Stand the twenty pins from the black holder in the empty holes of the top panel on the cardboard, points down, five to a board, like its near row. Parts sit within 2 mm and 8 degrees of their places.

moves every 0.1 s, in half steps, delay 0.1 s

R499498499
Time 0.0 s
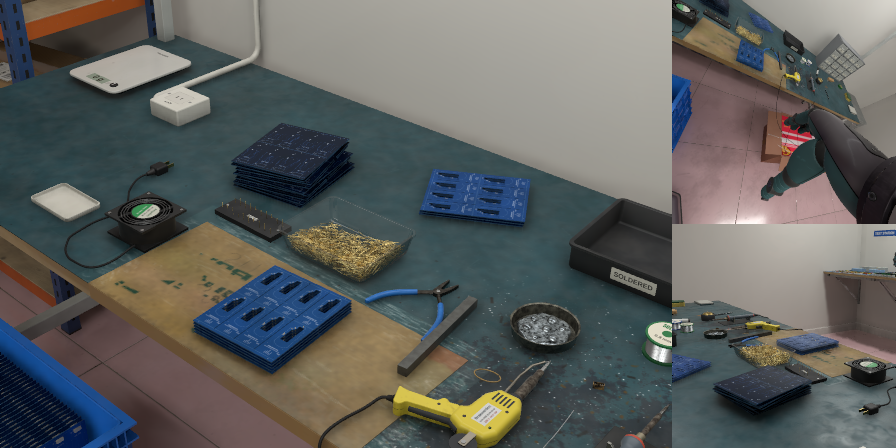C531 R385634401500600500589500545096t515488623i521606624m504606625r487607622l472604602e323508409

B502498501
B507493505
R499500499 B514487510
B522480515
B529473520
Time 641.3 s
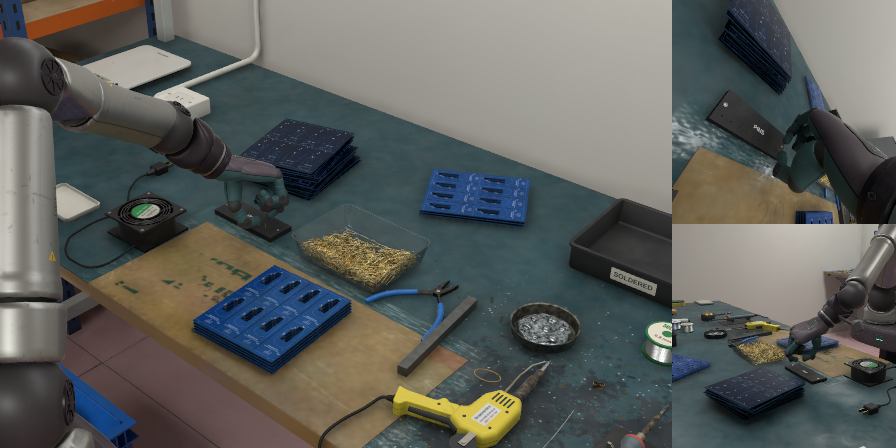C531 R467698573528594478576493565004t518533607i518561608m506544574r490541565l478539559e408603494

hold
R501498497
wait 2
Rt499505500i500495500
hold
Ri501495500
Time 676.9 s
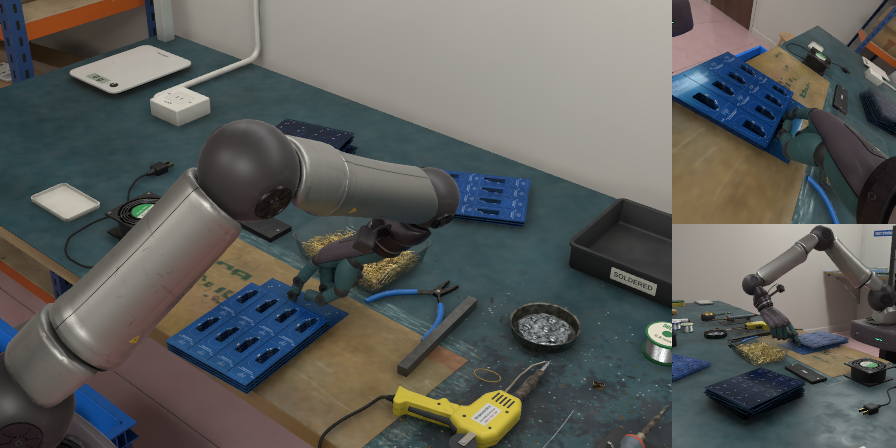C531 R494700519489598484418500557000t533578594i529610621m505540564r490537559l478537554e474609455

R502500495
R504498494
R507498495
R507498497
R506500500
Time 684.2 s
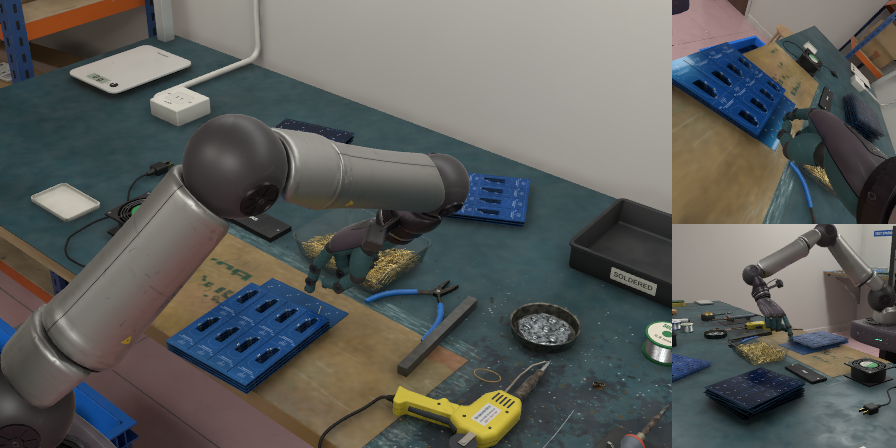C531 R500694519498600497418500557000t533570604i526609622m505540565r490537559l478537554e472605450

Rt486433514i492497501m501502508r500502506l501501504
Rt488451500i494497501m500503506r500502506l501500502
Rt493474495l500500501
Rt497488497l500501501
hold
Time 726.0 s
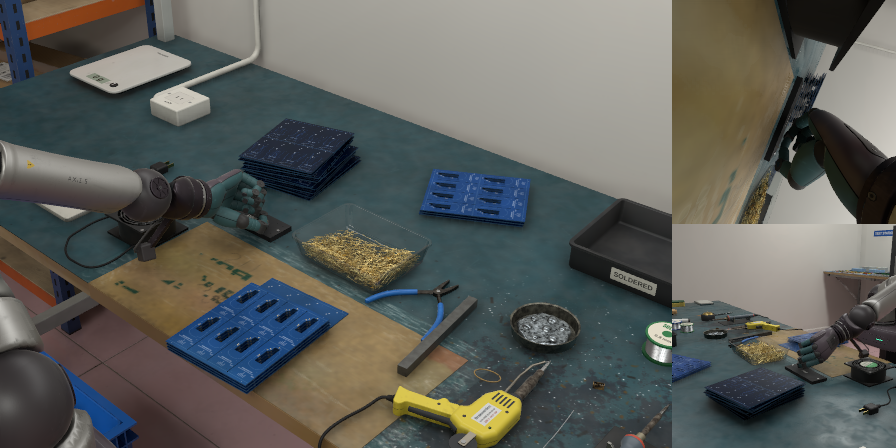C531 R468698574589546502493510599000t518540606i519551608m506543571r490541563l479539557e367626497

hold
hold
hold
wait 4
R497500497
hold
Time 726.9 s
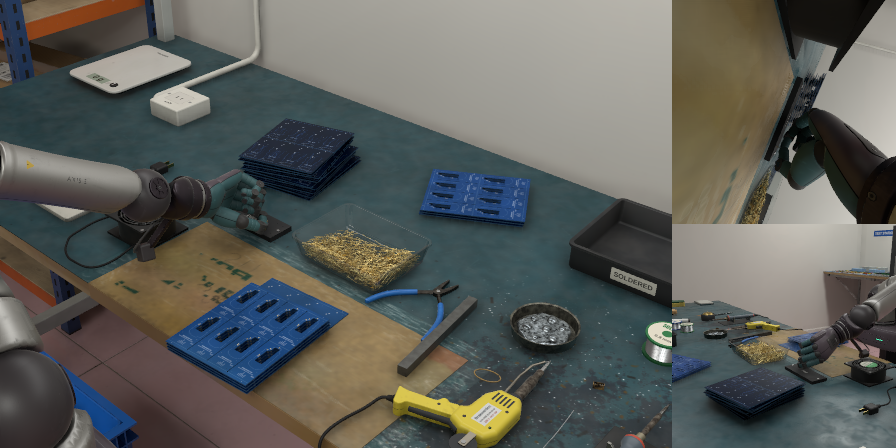C531 R468698574589546502493510599000t518540606i519551608m506543571r490541563l479539557e367626497

hold
hold
hold
hold
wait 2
Rt499501500
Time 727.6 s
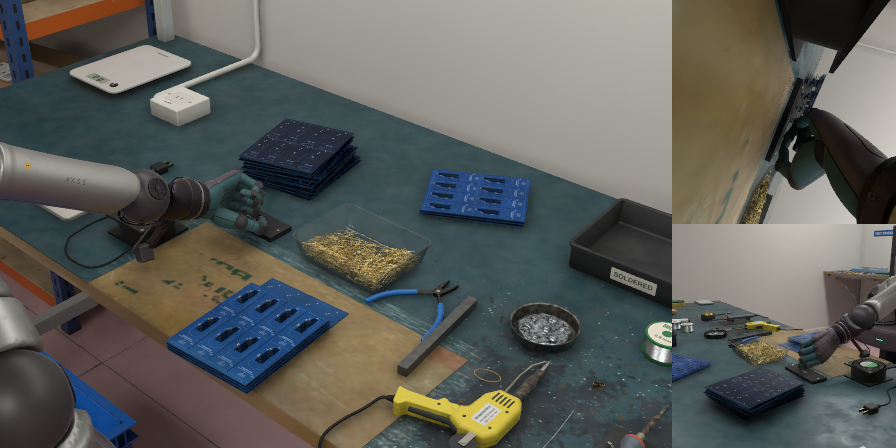C531 R468698574589546502493510599000t518540606i519551608m506543571r490541563l479539557e366626497

hold
hold
hold
Rt501500500i500500499
Rt501492500i499510500m500500501r500500501l500500501
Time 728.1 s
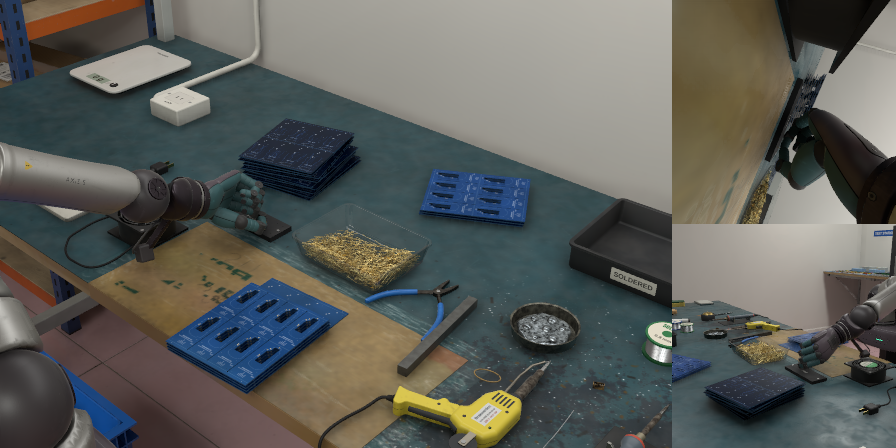C531 R468698574589546502493510599000t517540607i519551608m506543571r490541563l479539557e366626496

Rt500493501m500500502r500500502l500500502
Rt500495500m500500502
Rm500500502
Rt500500499r500500501l500500501
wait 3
R501496497
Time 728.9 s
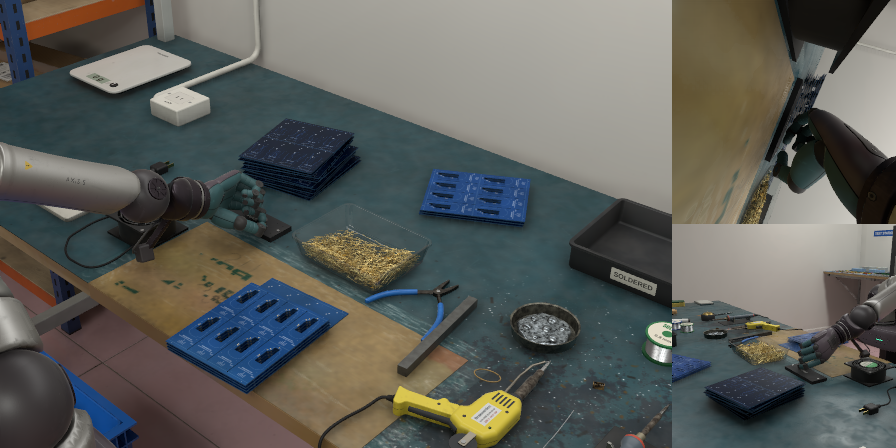C531 R468698574589546502493510599004t518533606i518561608m506543574r490541566l478539559e366626496

R501490497
R501482497
R499472498
R497462497
R494454496
R495460493
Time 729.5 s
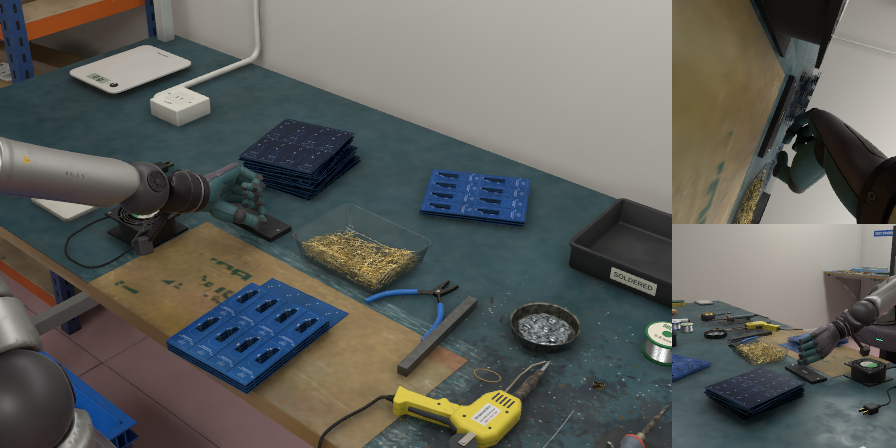C531 R467693574589546502493510599004t518533606i518561608m506543574r490541566l478539559e366622494

R498474494
hold
hold
R499498498
hold
hold
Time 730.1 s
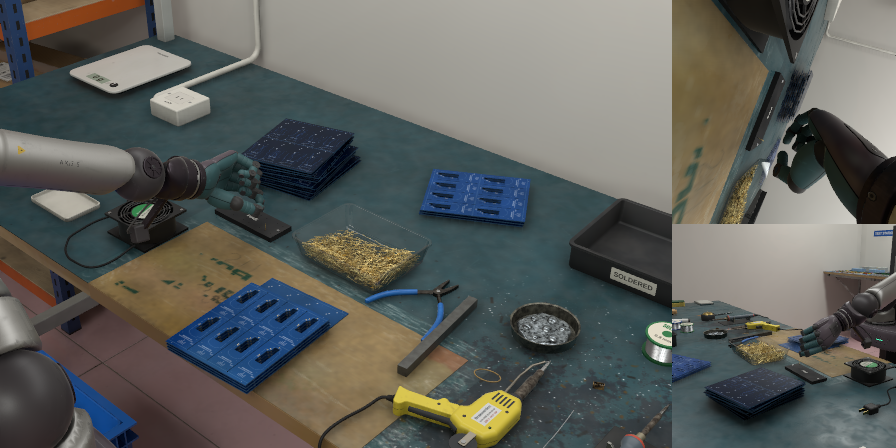C531 R467689574589546502493510599004t518533606i518561608m506543574r490541566l478539559e366620492

R509492486499492509500
R518484474501484519500
R525474460499476526500
R525468454500474528500
R521466453499476524500
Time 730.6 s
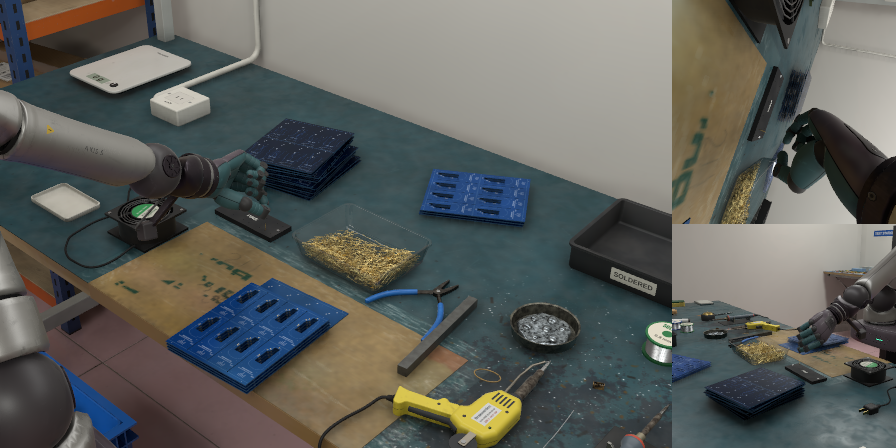C531 R470687569582556511480509598004t518533606i518561608m506543574r490541566l478539559e389599484

R519470454500480522500
R517476455498482518500
R515480460498486516500
R512484465498490511500
R511488472497492510500
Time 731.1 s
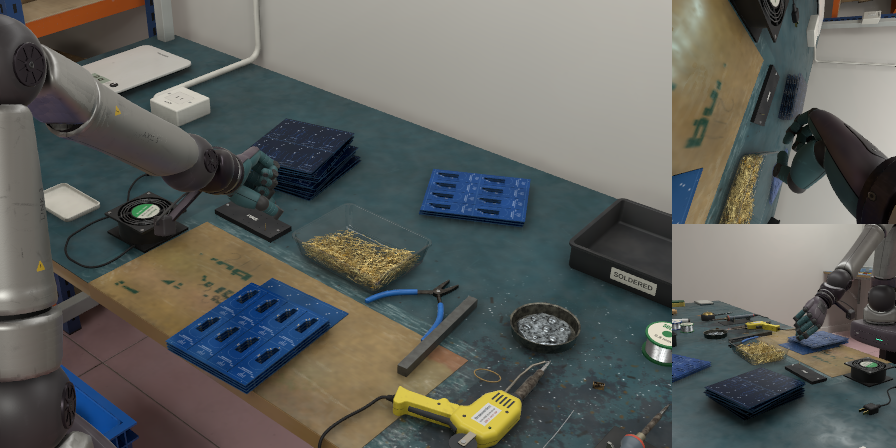C531 R474682560572567520467507594004t518533606i518561608m506543574r490541566l478539559e415586466

R509492473497492510500
R511492472497492510500
R509492473499492509500
R510492475499492509500
R509494473497492510500
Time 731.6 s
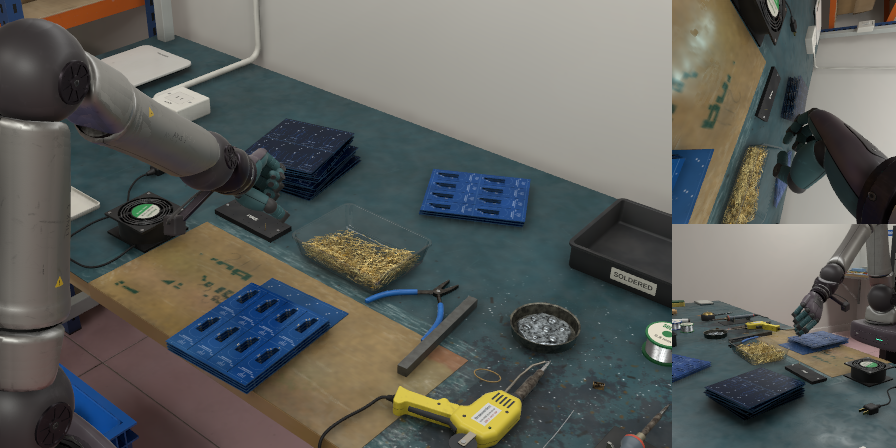C531 R475681555566571523461506592004t518533606i518561608m506543574r490541566l478539559e429584455

R511492472497492510500
R510492470497492510500
R511490472499492509500
R511492472498492507500
R512492470499492509500
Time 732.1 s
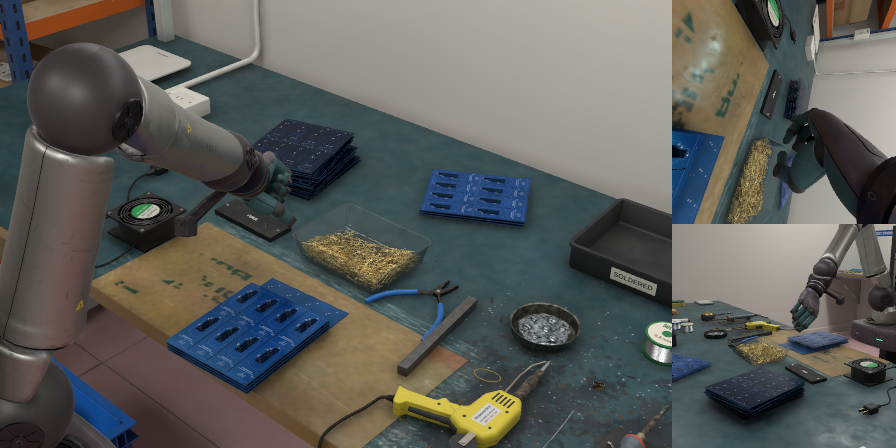C531 R477679549560576525455505589004t518533606i518561608m506543574r490541566l478539559e443586443

R514492458496488512500e576530424
R521492443494482517500e591546403
R525490430491478521500e597562390
R526490423490476523500
R524492422488474524500
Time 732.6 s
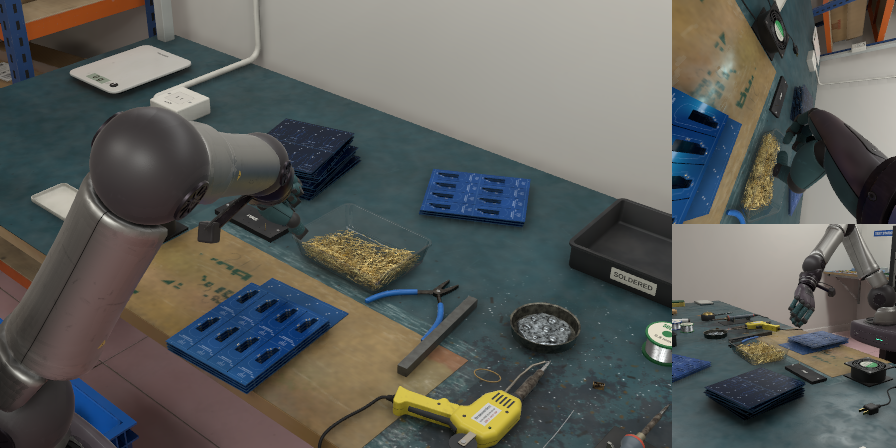C531 R481678538547584528444504583004t518533606i518561608m506543574r490541566l478539559e461596423

R523496425486472525500
R519502433483472524500
R516504442483472524500
R512506453481474522500
R512506463481474522500
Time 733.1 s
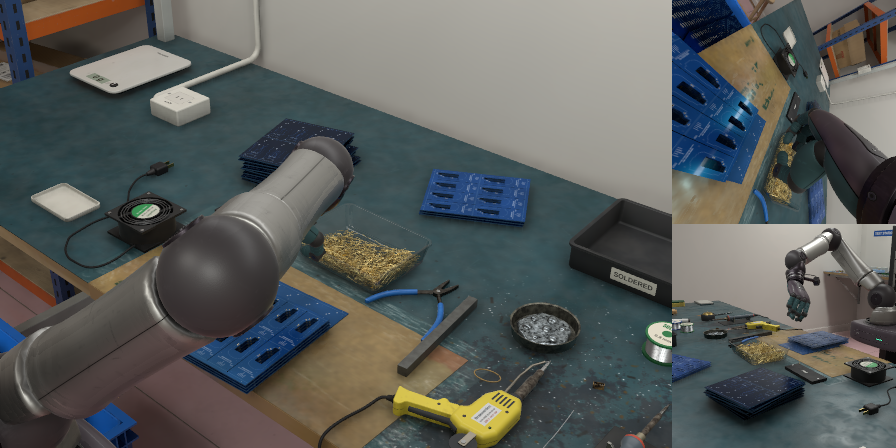C531 R485679523525593526427501569004t518533606i518561608m506543574r490541566l478539559e474611410

R508506476483478517500
hold
R500502496495494504500
hold
hold
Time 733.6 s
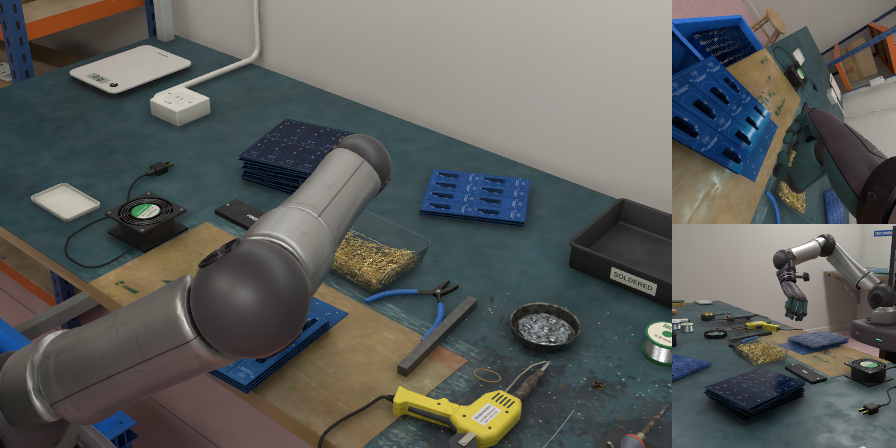C531 R485680520515597521421499561004t518533606i518561608m506543574r490541566l478539559e479615412

hold
hold
hold
R496498501
hold
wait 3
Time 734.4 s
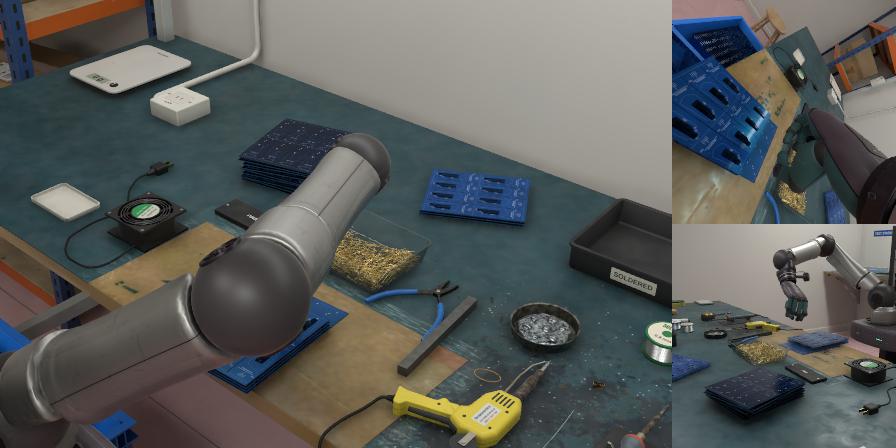C531 R485680521515597521421500561004t518533606i518561608m506543574r490541566l478539559e479615412

Rt503501501i499503502m500500501
Rt524513502i498517510m499500514r500499507l501500501
Rt541530495i500553507m497529546r499506532l500500516
Rt542545482i505569493m496582544r494547553l492522540
Rt522552470i507559480m499602514r494592533l483564537
Rt497545469i509531481m501576485r494591501l481577512
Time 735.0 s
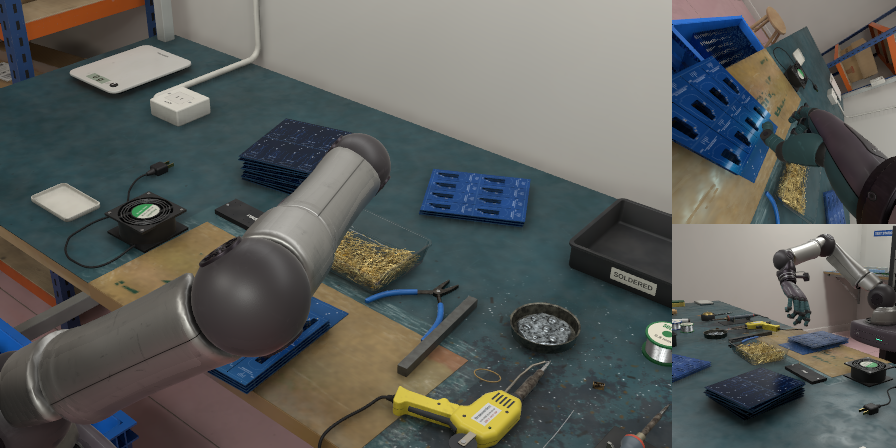C531 R485680521515597521421500561033t568577593i521632608m503617625r487585621l472562601e479615412

Rt487528480i506511489m502531482l488560485
Rt493510492i503502498m501506495r499517488l497524484
Rt496498505i502492507m500480512r500494504l500506494
Rt494488514i502485514m500424514r503450518l503478513
Rt485481518i502474519m501397476r506407494l512435510
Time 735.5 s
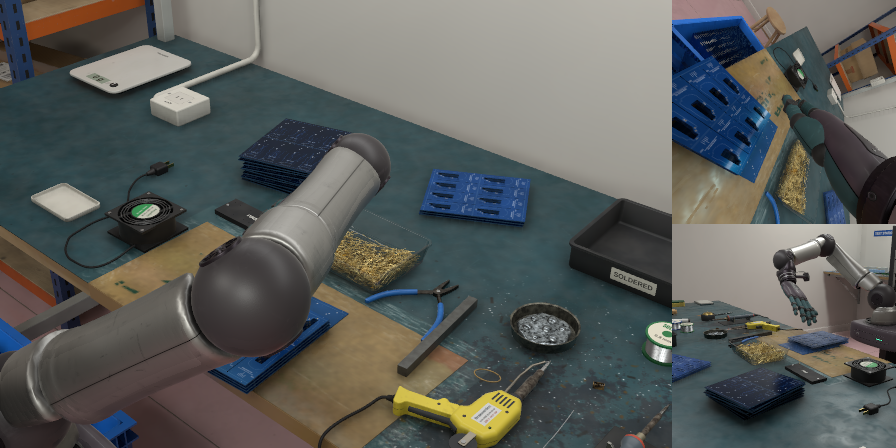C531 R485680521515597521421500561012t555599580i528635606m504618624r484623614l461615592e479615412

Rt478480514m501422442r506414453l517421477
Ri501487507m501469445r504453439l512445454
Rt490496500i500492504l507482459
Rt497497501m500501493l503500482
Ri500496502
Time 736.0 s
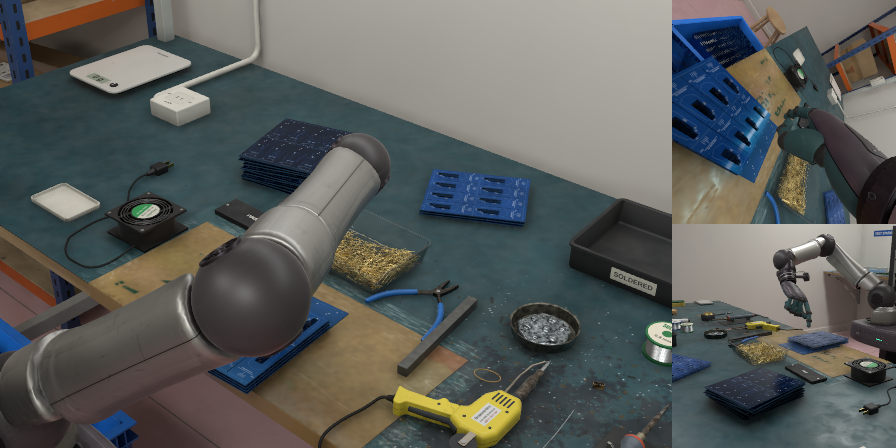C531 R485680521515597521421500561000t533581593i529612621m505540565r490537560l477537557e479615412

R496500491m500500499r500500499l501501498
R488500475
R480500454t500499500l500500499
R471500436
R465500421
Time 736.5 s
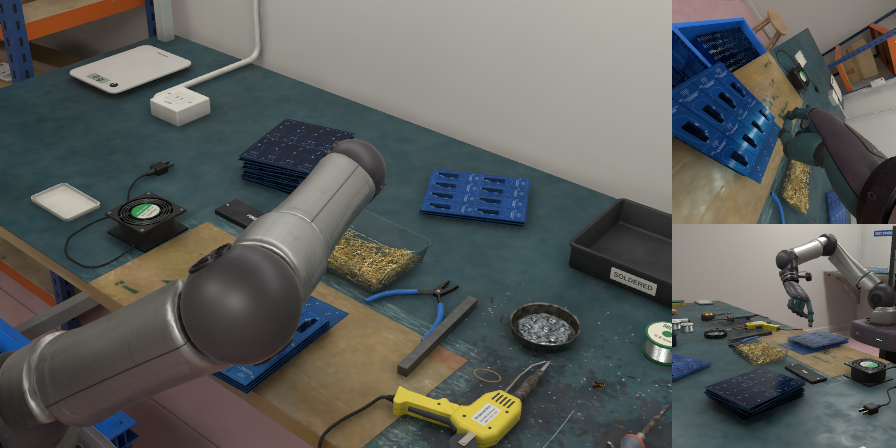C531 R483680514516597521421500561000t533578594i529610621m505540564r490537559l478538555e475614406

R461502410
R456504401
R454508398
R452516398
R454524402
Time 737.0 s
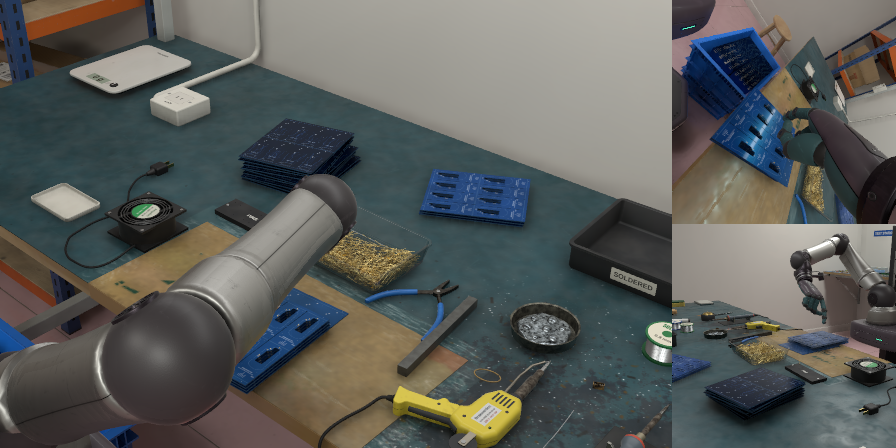C531 R473681493516597521421500561000t533578594i529610621m505540564r490537559l478538554e462614387

R457534411
R465546426
R474554448
R484556470
R493550488
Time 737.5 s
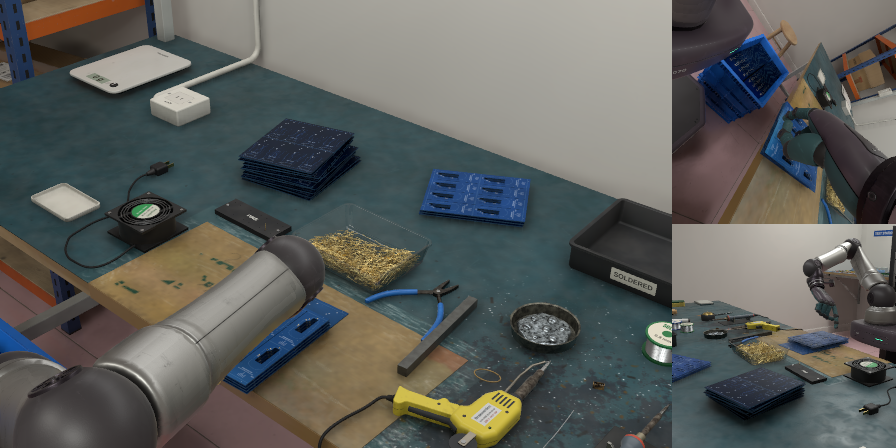C531 R466692478515597521421499561000t533578594i529610621m505540564r490537559l478538554e452620374

R499542496
R501532502
R501522504
R501514504
hold
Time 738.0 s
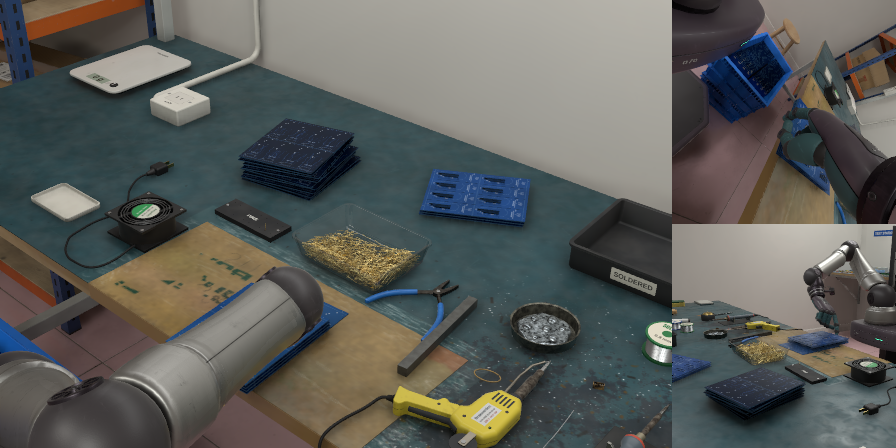C531 R466698479515597521421499561000t533578594i529610621m505540564r490537559l478538554e455621375

hold
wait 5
R501500504
R505500509
R507500512
R507500512
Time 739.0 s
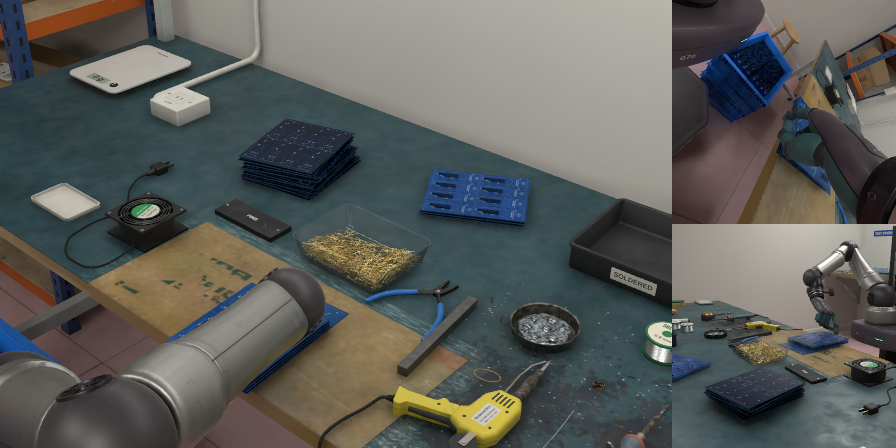C531 R467699480515597521421499561000t533578594i529610621m505540564r490537559l478538554e457621376

R507498512
R507498512i499500500
R507498512
R507500512
R505500509
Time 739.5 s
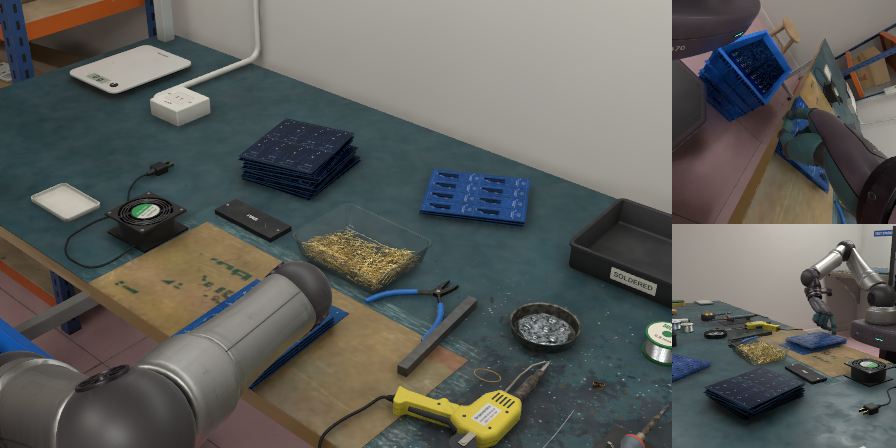C531 R469698482515597521421500561000t533578594i529610621m505540564r490537559l478538554e459621378

hold
hold
hold
hold
hold
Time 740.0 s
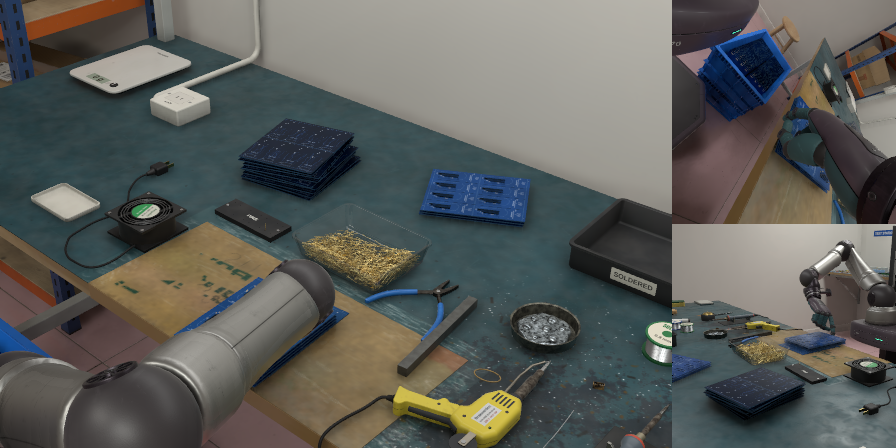C531 R469699483515597521421500561000t533578594i529610621m505540564r490537559l478538554e460621379

hold
hold
hold
hold
hold
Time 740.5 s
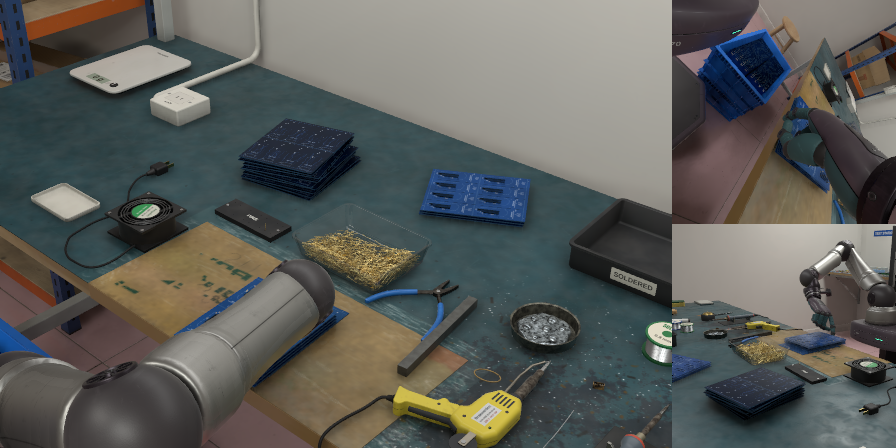C531 R469699483515597521421500561000t533578594i529610621m505540564r490537559l478538554e460621378

hold
hold
hold
hold
hold
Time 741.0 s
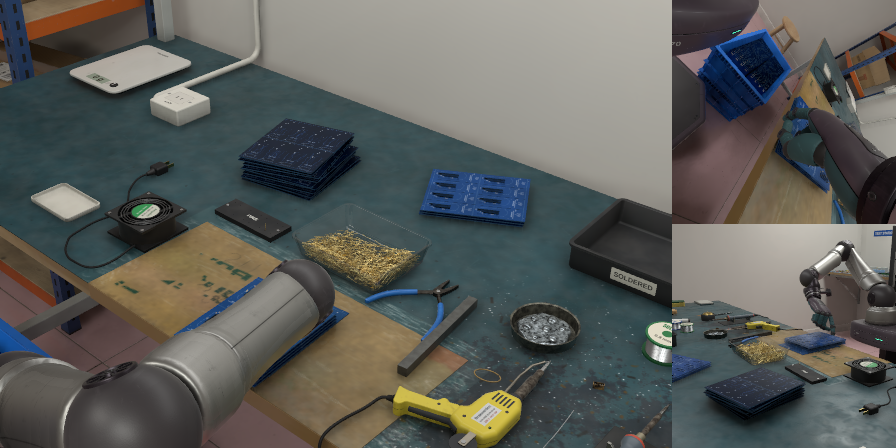C531 R469699483515597521421500561000t533578594i529610621m505540564r490537559l478538554e460621378

hold
hold
hold
hold
R501500504
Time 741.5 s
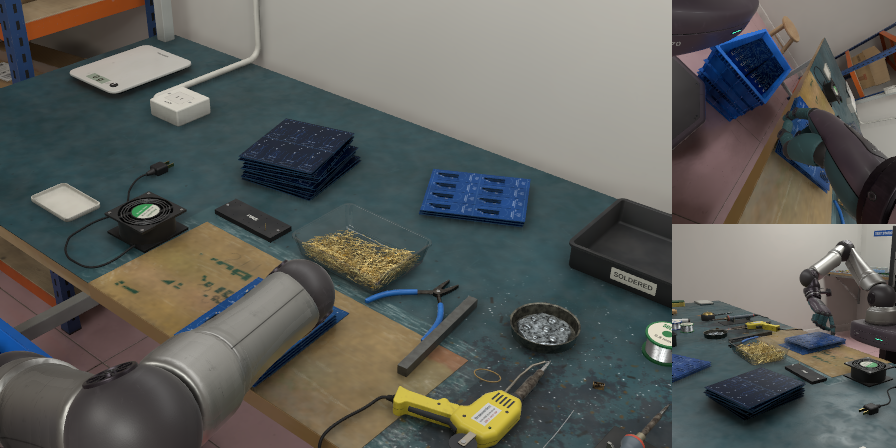C531 R469699483515597521421500561000t533578594i529610621m505540564r490537559l478538554e460621378

R505500507i499501500
R507500512
R507502512
R507502512
R509502512
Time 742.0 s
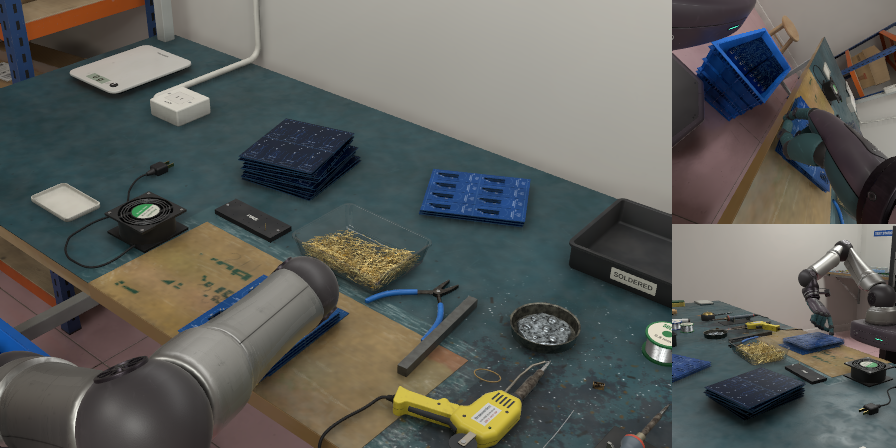C531 R471699485515597521421500561000t533578594i528611621m505540564r490537559l478538554e462621380

R509500512
R506500510i500499500
R503500507
Ri500499500
R501500502
